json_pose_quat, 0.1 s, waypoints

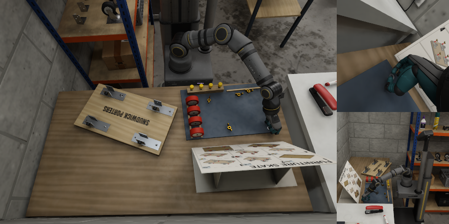R 514 402 5, 0 0 -100, 94 33 0, 5, tips 15 26 90, 15 49 91, 6 36 61. Base. Camera 842 -33 890, -44 -4 -90, 1 100 -5
{"arm": {"position": [0.514, 0.402, 0.005], "rotation": [0.001, 0.579, 0.815, -0.002], "gripper": 0.005, "thumb": [0.015, 0.026, 0.090], "index": [0.015, 0.049, 0.091], "middle": [0.006, 0.036, 0.061]}, "base": [0.000, 0.000, 0.000]}

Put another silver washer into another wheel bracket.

{"arm": {"position": [0.513, 0.402, 0.004], "rotation": [0.003, 0.579, 0.815, 0.000], "gripper": 0.000, "thumb": [0.015, 0.029, 0.089], "index": [0.015, 0.047, 0.090], "middle": [0.006, 0.036, 0.060]}, "base": [0.000, -0.001, 0.000]}
